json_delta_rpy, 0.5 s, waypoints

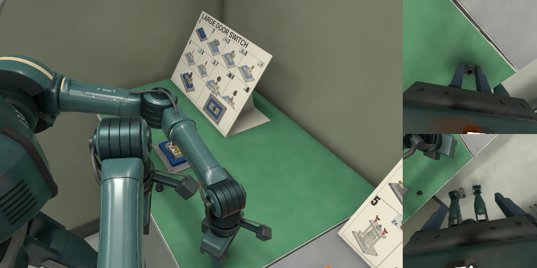R 337 -103 229, 0 0 -100, 0 -100 0, 110. L 491 -39 16, 0 -1 -100, -57 -82 1, 25. Base. Camera 415 -424 721, 5 76 -65, 100 -6 1

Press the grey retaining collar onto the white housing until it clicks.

{"left": {"position": {"x": -0.8, "y": 3.1, "z": 19.0}, "grip": 0.12}, "base": {"forward": 0.2, "left": -0.1, "turn_left": 0.0}}
